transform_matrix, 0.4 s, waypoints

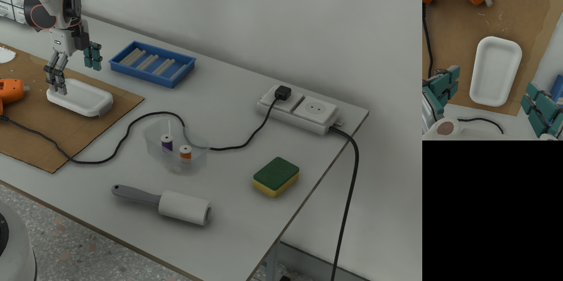R 658 301 76, 0 0 -100, 100 0 0, 120. Camera -344 -700 985, 67 40 -62, 52 -85 1
matrix: -0.001 1.000 -0.002 0.658 1.000 0.001 -0.004 0.301 -0.004 -0.002 -1.000 0.076; gripper: 0.120

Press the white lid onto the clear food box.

matrix: -0.001 1.000 -0.002 0.660 1.000 0.001 -0.005 0.300 -0.005 -0.002 -1.000 0.052
